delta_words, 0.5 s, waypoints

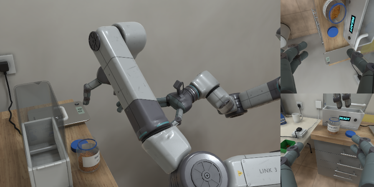R 45 503 829, -78 28 -55, -60 -10 79, 103, tips 0 -61 146, 12 59 147, -12 59 147. L -108 422 788, -33 91 24, -93 -28 -23, 85, tips 0 52 146, 12 -50 147, -12 -50 147. Camera 613, 0 44 90, 100 0 0

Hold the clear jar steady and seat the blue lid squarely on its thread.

R left 57 down 35 near 45 tipnear 5 cw 13 tipleft 3 open 1t500500500i500500500m500500500 L left 31 down 27 away 38 tipaway 6 ccw 42 tipright 10t500501501i500500500m500500500
